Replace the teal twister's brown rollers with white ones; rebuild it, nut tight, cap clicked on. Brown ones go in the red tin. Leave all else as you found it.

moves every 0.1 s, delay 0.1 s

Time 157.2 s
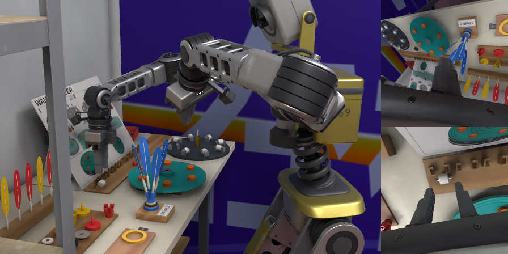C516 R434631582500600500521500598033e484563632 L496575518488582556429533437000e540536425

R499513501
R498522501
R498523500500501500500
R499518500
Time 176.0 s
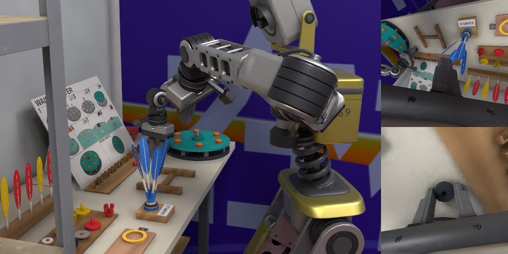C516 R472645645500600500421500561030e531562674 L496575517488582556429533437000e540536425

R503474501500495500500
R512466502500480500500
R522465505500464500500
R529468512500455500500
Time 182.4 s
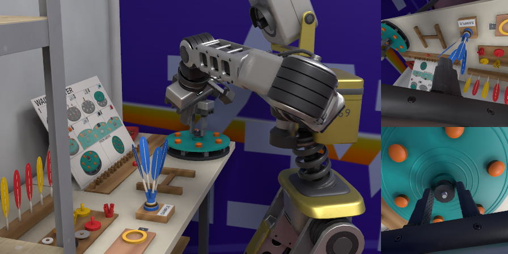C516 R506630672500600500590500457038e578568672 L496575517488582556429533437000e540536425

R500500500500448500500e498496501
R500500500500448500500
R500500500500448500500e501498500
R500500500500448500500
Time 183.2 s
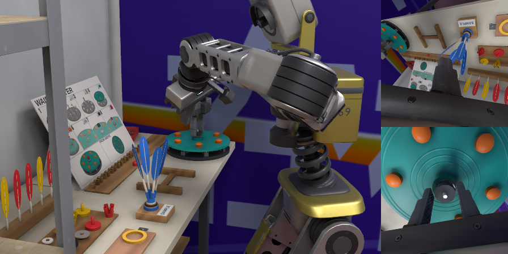C516 R506630672500600500543500590038e578565672 L496575517488582556429533437000e540536425

R500500500500448500500e500499500
R500500500500448500500
R500500500500448500500e500498500
R500500500500448500500
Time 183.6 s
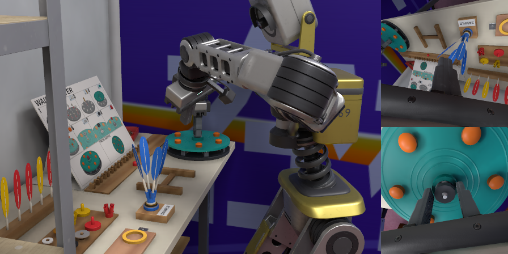C516 R506630672500600500466500594038e577564673 L496575518488582556429533437000e540536425

R500500500500448500500e500498500
R500500500500448500500
R500500500500448500500e500499500
R500500500500448500500
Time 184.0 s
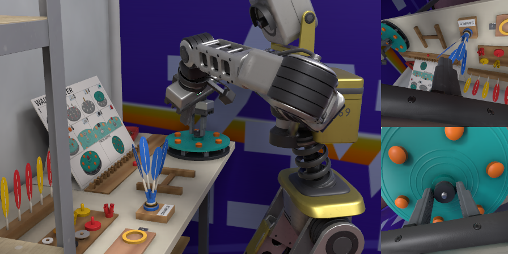C516 R506630672500600500409500543038e577563673 L496575517488582556429533437000e540536425

R500500500500448500500e500499500
R500500500500448500500
R500500500500448500500
R500500500500452499500e499497501
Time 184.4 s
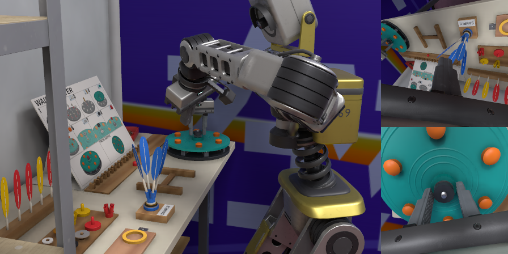C516 R506630672499600500406500466038e577561673 L496575517488582556429533437000e540536425

R500500500500470499500
R500500500500489500500
hold
hold
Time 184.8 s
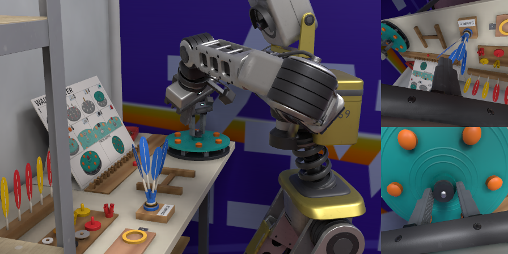C516 R506630672500600500425500434038e577561673 L496575517488582556429533437000e540536425

R500500500500500500462
hold
hold
hold
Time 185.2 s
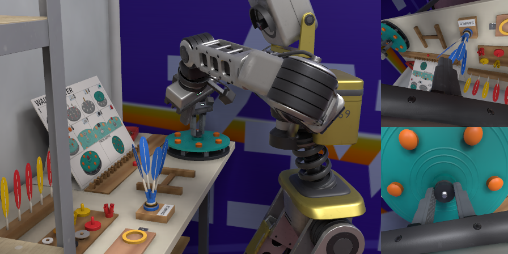C516 R506630672500600500425500434030e577561673 L496575518488582556429533437000e540536425

R500500500500504500500
R500500500500524500500e500504499
R500500500500544500500
R500500500500553500500
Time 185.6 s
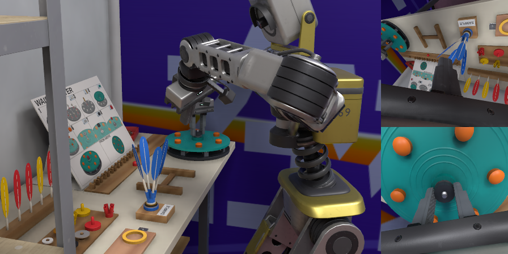C516 R506630672500600500407500463030e577562673 L496575518488582556429533437000e540535425

R500500500500555500500e500503500
R499500500500555500500
R499500500500555500500e500504500
R499500500500556500500
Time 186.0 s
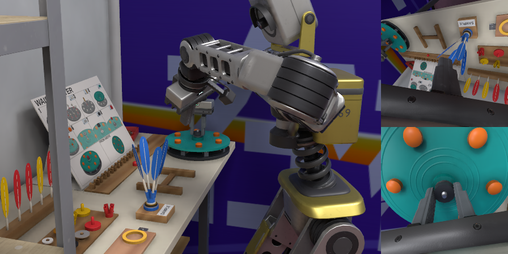C516 R507630672500600500410500544030e577563673 L496575517488582556429533437000e540536425

R500500500500556500500e502505499
R499500500500555500500
R499500500500555500500e500502500
R499500500500555500500e500503500
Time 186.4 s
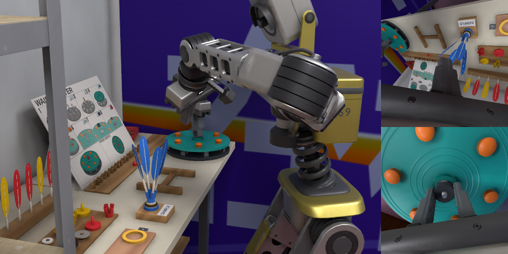C516 R507631672500600500472500596030e578564673 L496575517488582556429533437000e540536425

R499500500500555500500
R499500500500555500500e502505499
R499500500500556500500
R499500500500556500500e499503500
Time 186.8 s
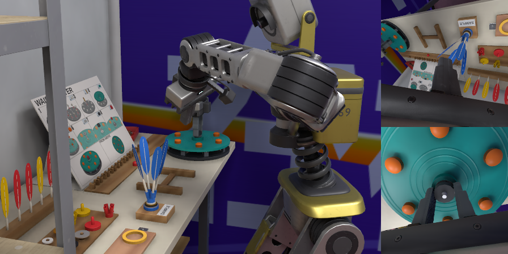C516 R507631672500600500553500585030e578566672 L496575518488582556429533437000e540535425

R499500500500555500500
R499500500500555500500e501506499
R499500500500555500500
R499500500500555500500e498503500
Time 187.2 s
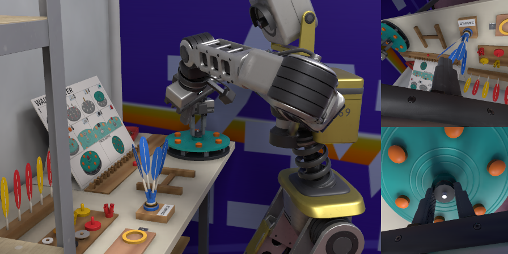C516 R506631672500600500598500519030e578567672 L496575518488582556429533437000e540535425

R500500500500555500500e500506499
R500500500500556500500
R500500500500556500500e499505499
R499500500500555500500
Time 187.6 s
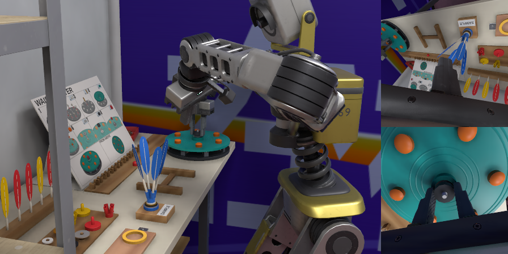C516 R506631672500600500580500439030e578569672 L496575517488582556429533437000e540536425

R500500500500551500500e498503500
R500500500500532500500
R500500500500512500500
hold
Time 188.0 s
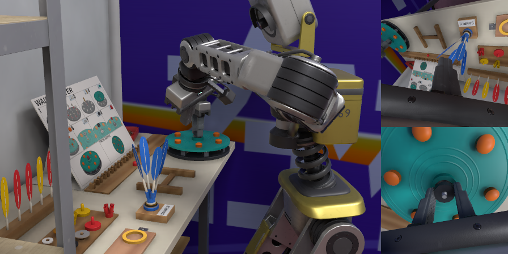C516 R506631672500600500541500409030e579570672 L496575517488582556429533437000e540536425

hold
R500500500500500500510
R500500500500500500508
hold
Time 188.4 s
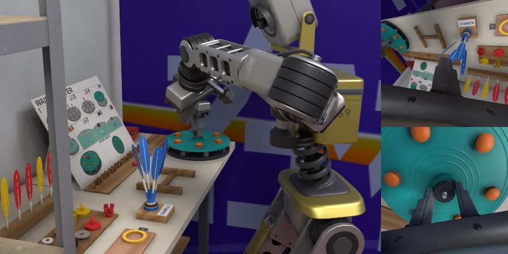C516 R506631672500600500541500409038e579570672 L496575517488582556429533437000e540536425

hold
R500500500500496500500
R500500500500478500500e499500500
R500500500500459500500
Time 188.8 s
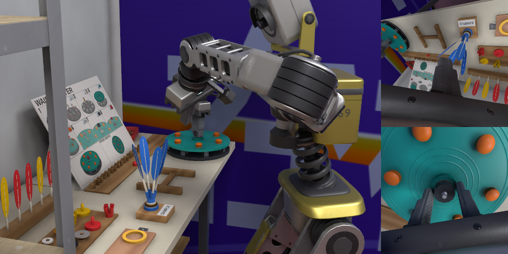C516 R506631672500600500553500415038e578570672 L496575517488582556429533437000e540536425

R500500500500450500500e498495501
R500500500500448500500e498496501
R499500500500448500500e498497501
R500500500500448500500
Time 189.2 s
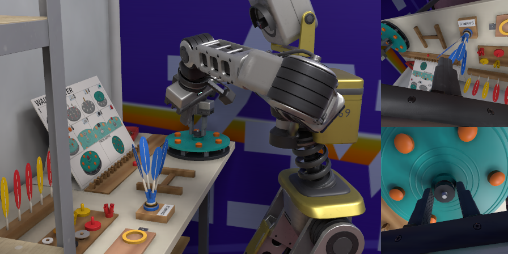C516 R506631672500600500594500467038e578568672 L496575517488582556429533437000e540536425

R500500500500448500500e501498500
R500500500500448500500
R500500501500448500500e499496501
R500500500500448500500
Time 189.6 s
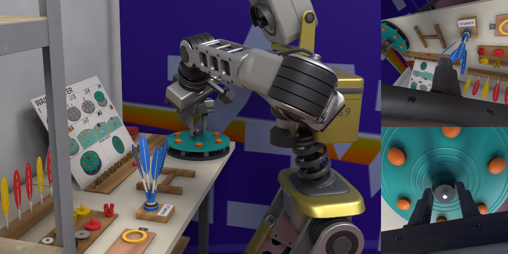C516 R506631673500600500585500552038e578566672 L496575517488582556429533437000e540536425

R500500500500448500500e501499500
R500500500500448500500
R500500500500448500500
R500500500500448500500e501498500
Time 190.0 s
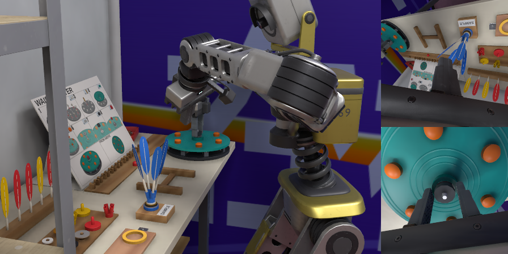C516 R506631673500600500524500597038e577564673 L496575518488582556429533437000e540536425

R500500500500448500500
R500500500500448500500e501499500
R500500500500448500500
R500500500500448500500
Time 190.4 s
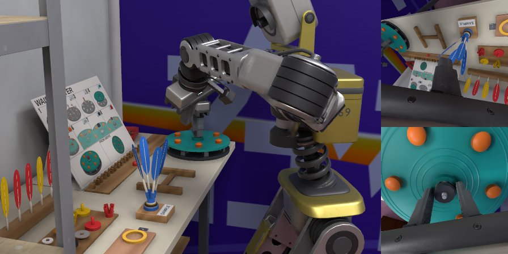C516 R506631673500600500448500585038e577564673 L496575517488582556429533437000e540536425

R500500500500448500500e501498500
R500500500499448500500
R500500500499448500500e501499500
R500500500500448500500
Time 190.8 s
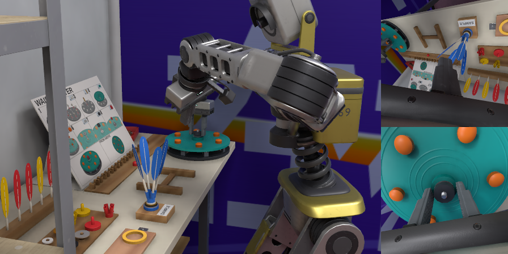C516 R506631673500600500403500523038e577563673 L496575517488582556429533437000e540536425

R500500500500448500500e500499500
R500500500500452500500
R500500500500470500500
R500500500500489500500
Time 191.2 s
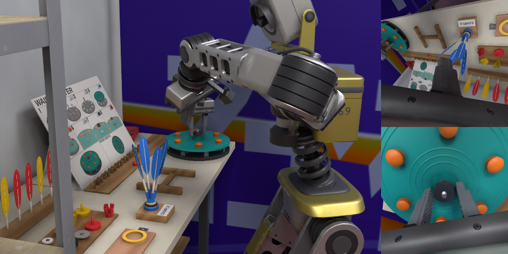C516 R506631673500600500408500460038e577561673 L496575518488582556429533437000e540535425

hold
hold
R500500500500500500462
hold
hold
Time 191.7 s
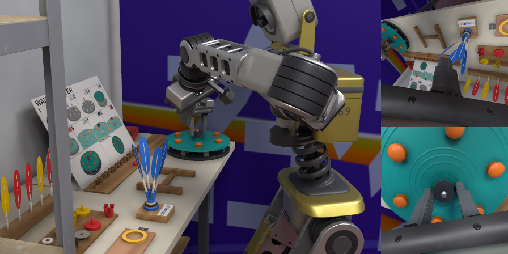C516 R506631673500600500409500458030e577561673 L496575517488582556429533437000e540535425

hold
R500500500500504500500
R500500500500523500500
R500500500500542500500e500503500
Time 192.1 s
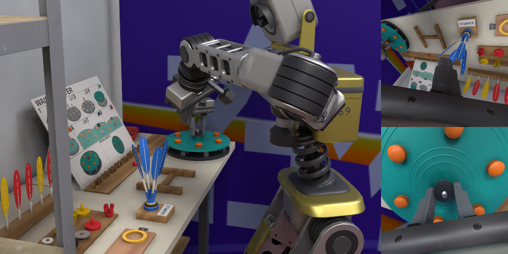C516 R506631673500600500404500472030e577561673 L496575517488582556429533437000e540535425

R500500500500551500500
R500500500500553500500e501506499
R500500500500554500500
R499500500500554500500e499503500
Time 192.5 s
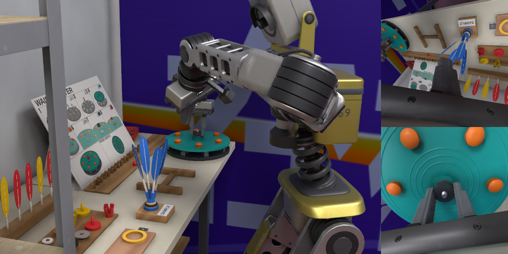C516 R507631673500600500412500548030e578563673 L496575518488582556429533437000e540536425

R499500500500553500500
R499500500500553500500e499503500
R499500500500553500500
R499500500500553500500e498503500
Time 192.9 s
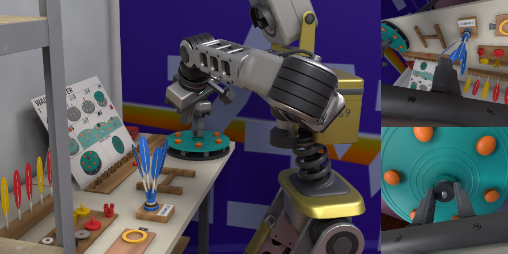C516 R507631672500600500474500596030e578564672 L496575517488582556429533437000e540536425

R499500500500553500500e500506499
R499500500500554500500
R499500500500554500500e499503500
R499500500500553500500
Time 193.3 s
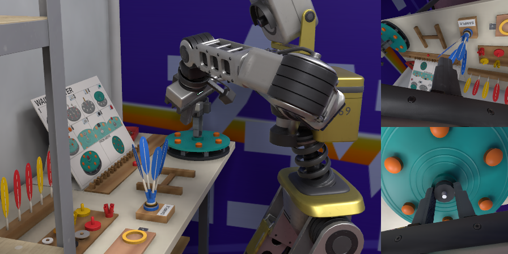C516 R507631672500600500551500586030e578565672 L496575517488582556429533437000e540536425

R499500500500553500500e499504500
R499500501500553500500
R499500501500554500500e499504500
R499500501500554500500
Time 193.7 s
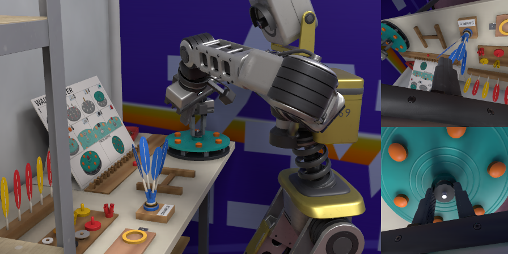C516 R507631672500600500597500523030e578567672 L496575517488582556429533437000e540536425

R499500501500553500500e500507499
R500500501500553500500
R500500501500553500500
R500500501500554500500e501505499
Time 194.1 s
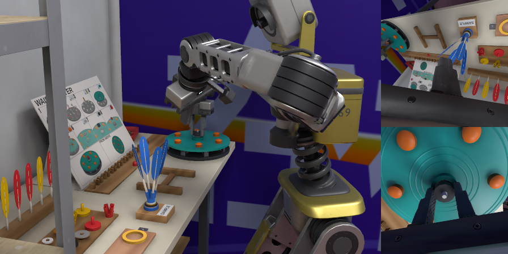C516 R506631672500600500584500446030e578568672 L496575517488582556429533437000e540536425

R500500501500554500500
R500500501500550500500e501505499
R500500500500531500500
R500500500500511500500
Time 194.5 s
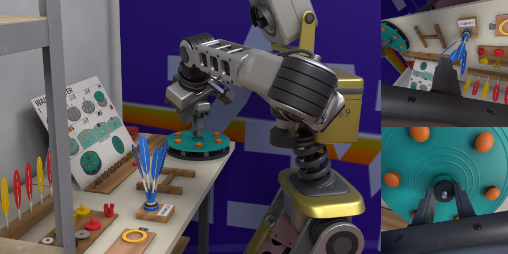C516 R506631672500600500532500405030e578570672 L496575517488582556429533437000e540536425

hold
hold
R500500500500500500510
R500500500500500500508
hold
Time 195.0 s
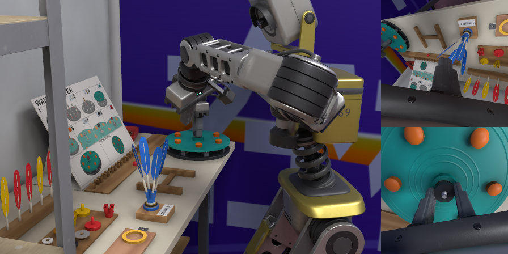C516 R506631672500600500531500405040e578570672 L496575517488582556429533437000e540536425

hold
R500500500500496500500
R500500500500477500500
R500500500500457500500e501499500
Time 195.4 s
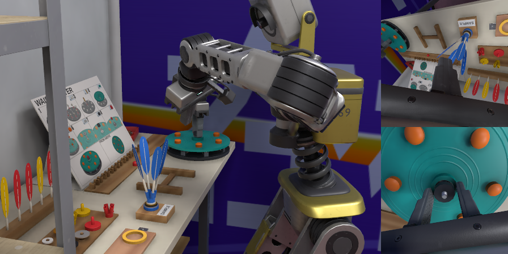C516 R506631672500600500537500407038e578570672 L496575517488582556429533437000e540536425

R500500500500449500500
R500500500500447500500
R500500500500447500500e500495501
R500500500500447500500
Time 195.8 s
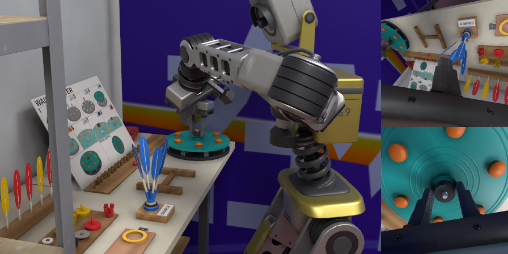C516 R506631672500600500591500459038e578568672 L496575517488582556429533437000e540536425

R500500500500447500500e500499500
R500500500500446500500
R500500500500446500500e500498500
R500500500500447500500
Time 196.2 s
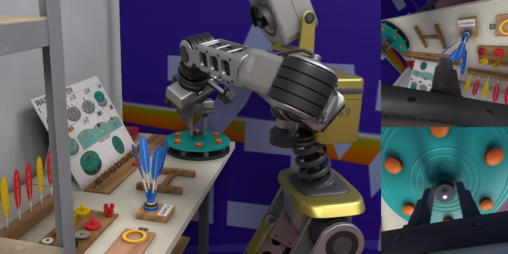C516 R506631672500600500593500537038e578567672 L496575518488582556429533437000e540536425

R500500500500447500500e500498500
R500500500500447500500
R500500500500447500500
R500500500500446500500e499496501
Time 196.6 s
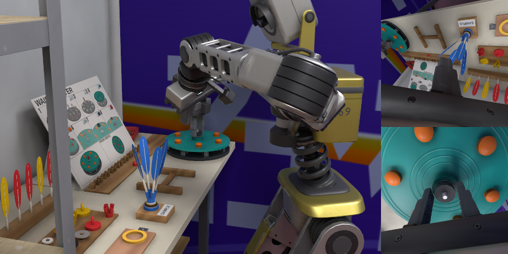C516 R506631672500600500538500593038e577564672 L496575517488582556429533437000e540535425

R500500500499446500500
R500500500499447500500e500499500
R500500500500447500500
R501500500500447500500e500498500
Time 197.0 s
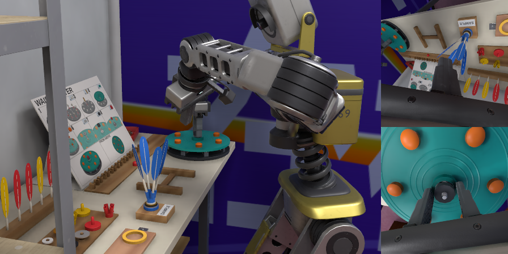C516 R506631672500600500459500591038e577563673 L496575518488582556429533437000e540536425

R500500500500447500500
R500500500500447500500e501499500
R500500500500446500500
R500500500500446500500e500499500
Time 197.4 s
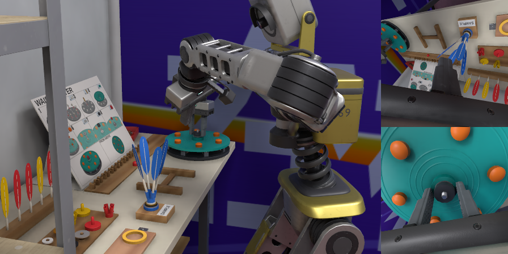C516 R506631672500600500406500534038e577562673 L496575517488582556429533437000e540536425

R500500500500447500500
R500500500500447500500
R500500500500447500500e499499500
R500500500500450500500
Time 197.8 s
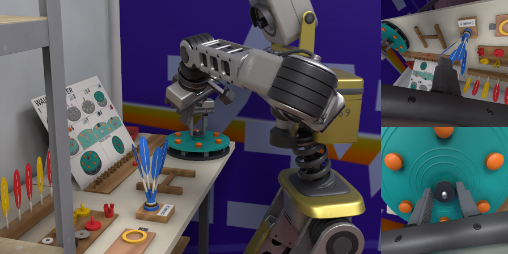C516 R506631672500600500410500456038e577561673 L496575517488582556429533437000e540536425

R500500500500469500500
R500500500500489500500
hold
hold
